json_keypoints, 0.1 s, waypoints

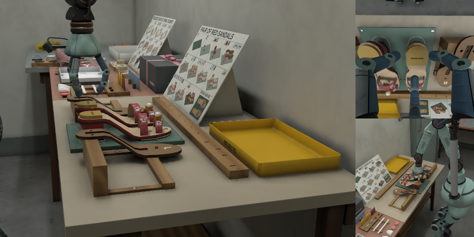R 291 72 125, 1 0 -100, 50 87 0, 61, tips 0 -38 147, 33 19 147, -33 19 147. Base. Camera 191 -1159 377, 27 92 -27, 96 -28 1
{"arm": {"points": [290.0, 71.4, 245.2, 270.9, 36.5, 125.0, 310.9, 106.5, 125.3], "thumb": [0.0, -38.3, 146.6], "index": [33.1, 19.2, 146.7], "middle": [-33.1, 19.2, 146.7]}, "base": [0.0, 0.0, 0.000]}

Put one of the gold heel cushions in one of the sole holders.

{"arm": {"points": [290.0, 71.3, 241.2, 270.7, 36.2, 121.0, 311.0, 106.8, 121.4], "thumb": [0.0, -38.6, 146.7], "index": [33.5, 19.3, 146.7], "middle": [-33.5, 19.3, 146.7]}, "base": [-0.9, -0.1, 0.000]}
